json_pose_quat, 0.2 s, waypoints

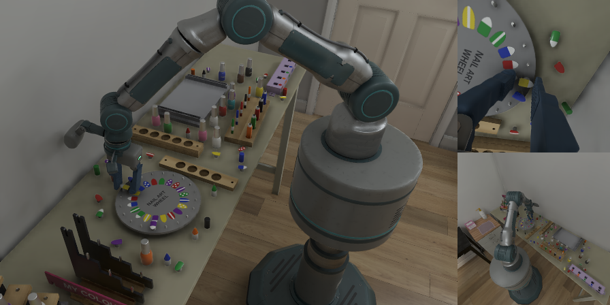R 472 495 849, 9 3 -100, 93 37 9, 34. Base. Camera -248 969 1672, 46 -61 -64, -78 -63 5
{"arm": {"position": [0.472, 0.495, 0.849], "rotation": [0.027, 0.561, 0.827, 0.037], "gripper": 0.034}, "base": [0.000, 0.000, 0.000]}

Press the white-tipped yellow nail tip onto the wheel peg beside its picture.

{"arm": {"rotation": [0.027, 0.561, 0.827, 0.036]}}
